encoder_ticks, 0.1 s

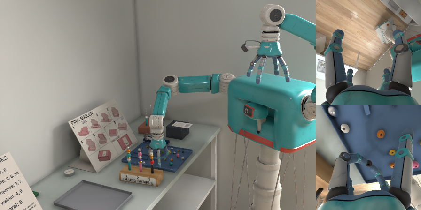R joints 76 61 -92 91 -89 65 76, 487 -319 855, -1 0 -100, -85 52 1, 11, tips 0 -13 111, 87 0 116, 0 12 111, -83 0 118. L joints 150 61 -115 65 -42 115 -46, 402 290 1399, 1 0 -100, 25 -97 1, 126, tips 0 73 123, 73 0 123, 0 -73 123, -73 0 123. Torso joints 463. Base. Camera 1399 1105 1713, -52 -80 -31, -83 55 -4
2910,2743,1003,3084,1037,2793,2915,11,0,-13,111,87,0,116,0,12,111,-83,0,118,3755,2740,735,2783,1575,3359,1529,126,0,73,123,73,0,123,0,-73,123,-73,0,123,463,0,0,2048

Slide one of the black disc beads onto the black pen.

2931,2832,1016,3153,1060,2822,2894,0,0,-10,109,89,0,115,0,9,109,-89,0,114,3756,2740,735,2784,1575,3359,1530,126,0,73,123,73,0,123,0,-73,123,-73,0,123,463,0,0,2048
